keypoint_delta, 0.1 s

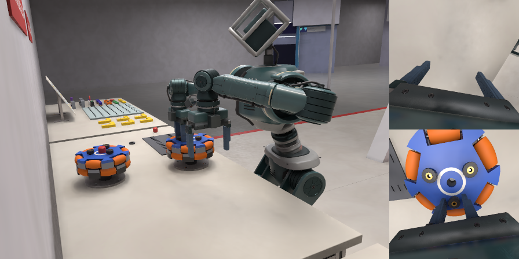R -70 362 1246, 0 100 0, 51 0 -86, 36. L 32 306 918, 0 100 1, 90 0 44, 110. Base. Camera 480, -1 26 97, 100 4 0

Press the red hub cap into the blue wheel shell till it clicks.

R500495500500500500500500500 L500500500 B500500500
